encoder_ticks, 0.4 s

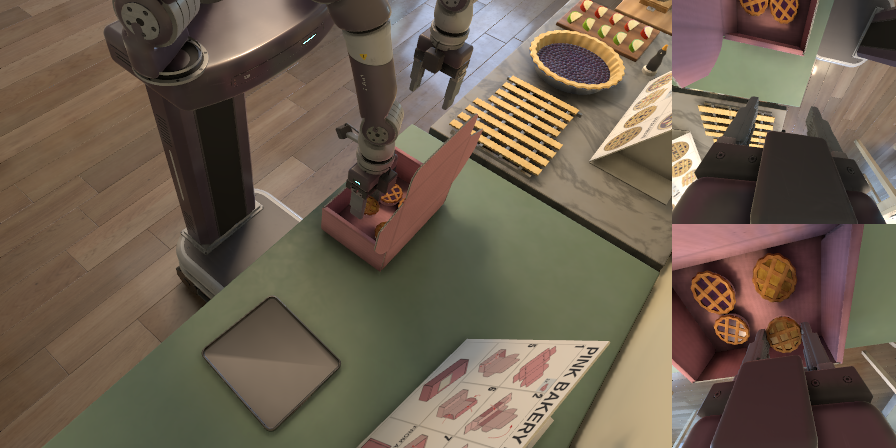R joints -24 44 29 90 0 16 24, 408 -33 64, 0 0 -100, 1 -100 0, 47. L joints 0 15 30 110 0 26 -89, 383 190 202, -1 0 -100, -100 -1 1, 70. Torso joints 789. Base. Camera 734 -599 876, -34 48 -81, 76 64 7
1772,2550,2383,3076,2043,2233,2324,47,2049,2213,2388,3301,2046,2340,1033,70,789,0,0,2048

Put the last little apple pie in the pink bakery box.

1772,2632,2395,3019,2042,2198,2325,69,2049,2213,2388,3302,2046,2340,1033,70,789,0,0,2048
